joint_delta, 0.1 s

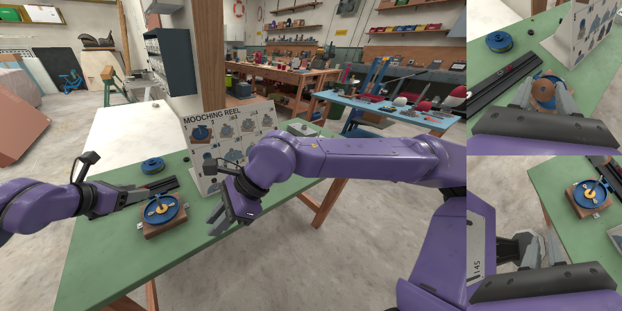R joints 140 53 70 130 122 65 -41, 333 -28 162, -1 58 -81, 100 1 0, 18. L joints 123 76 74 129 73 59 7, 504 175 142, 62 -45 -65, -59 -81 0, 46. Torso joints 612. Base. Camera 135 -22 495, 79 -20 -58, -25 -97 0

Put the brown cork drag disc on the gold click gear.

R500499500500500500500500 L501494514521531496480492 B500500500
